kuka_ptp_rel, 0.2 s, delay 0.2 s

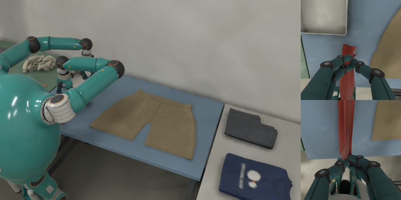R joints 107 38 -80 123 -81 81 6, 291 -2 986, 1 0 -100, 18 -98 1, 0, tips 0 -11 145, 12 2 145, -12 0 145. L joints 96 34 -70 74 -90 93 -19, 527 42 981, 0 0 -100, 19 -98 0, 0, tips 0 8 145, 12 -5 147, -12 1 145. Torso joints 478. Base. Camera -746 -1059 2093, 71 36 -60, 51 -85 9

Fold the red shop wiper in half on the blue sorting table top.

R: PTP_REL {A1 1.35, A2 0.80, A3 1.71, A4 -0.38, A5 2.46, A6 1.29, A7 -0.62}
L: PTP_REL {A1 1.52, A2 0.11, A3 0.69, A4 -0.40, A5 1.02, A6 1.47, A7 0.08}
